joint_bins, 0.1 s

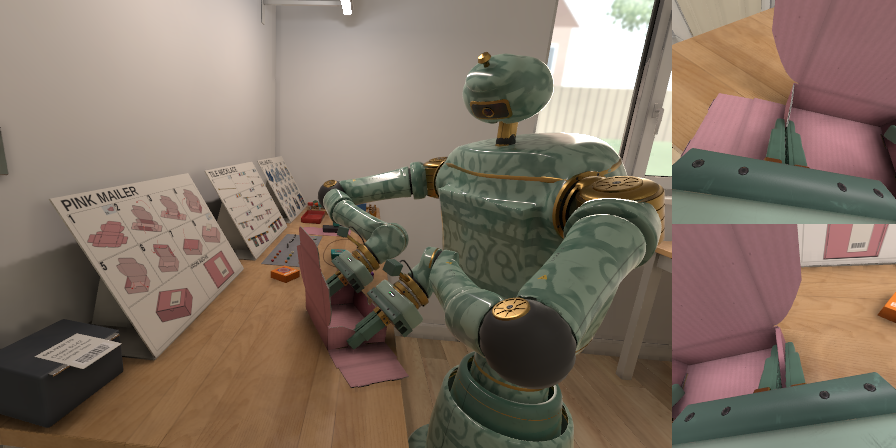R joints 91 28 -107 132 55 -119 147, 497 -82 27, 81 2 -59, 3 -100 0, 6. L joints 83 27 -103 134 59 -133 155, 470 83 17, 80 2 -60, 3 -100 1, 1. Torso joints 204. Base. Camera 684 625 377, -29 -93 -24, -96 29 5

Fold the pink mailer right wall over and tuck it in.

126 128 127 128 127 127 129 16 128 128 128 128 128 128 128 0 128 128 128 128
